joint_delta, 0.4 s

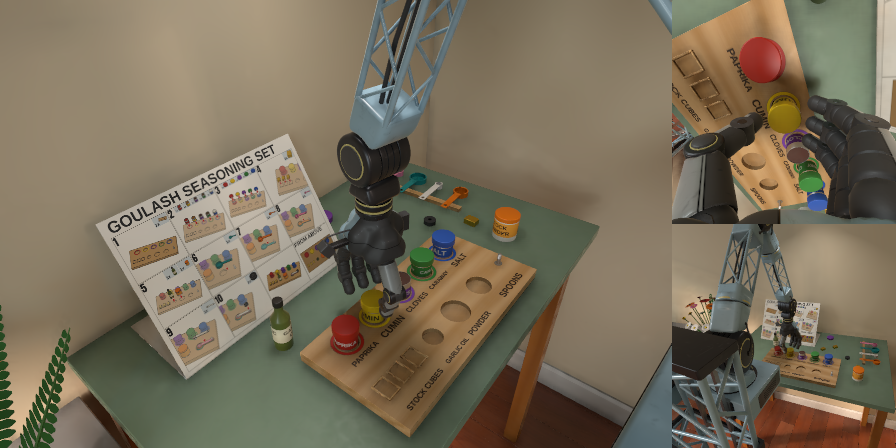R joints -12 37 -9 123 14 21 10, 593 45 84, 0 0 -100, 95 -31 0, 58, tips 0 -41 176, 30 39 178, 0 41 178, -30 39 178. Torso joints 644. Camera 166 518 686, 60 -55 -58, -70 -72 -5

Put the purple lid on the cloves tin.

R583499529436440558366503t500499500i500500500m500500501r500502500
